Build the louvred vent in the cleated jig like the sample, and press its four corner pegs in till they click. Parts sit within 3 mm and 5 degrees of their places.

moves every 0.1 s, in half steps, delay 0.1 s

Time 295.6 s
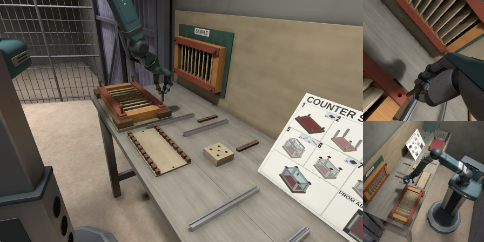C529 R481590475501600499578500563008t515535624i525559626m506557625e428459429

hold
R499500502500500500500
Rt502515495i498489496
R500502500
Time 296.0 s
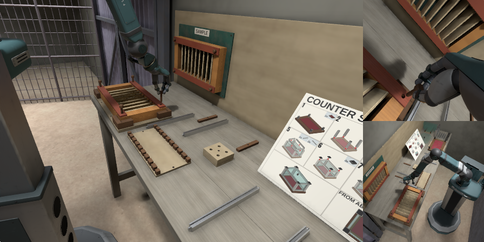C529 R480591476500600499578500563009t515535624i524559626m506558625e427460430

R498506499503502499500
R498510499504504500500
R498512499504506500500
R498512499504504500500
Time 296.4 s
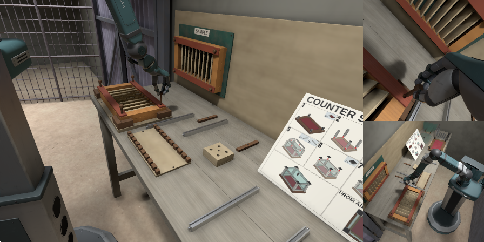C529 R480592476500600501579499561009t515535624i525559626m506558625e428461430

R498512499
R500512500502502501500
R500512500
R503510499
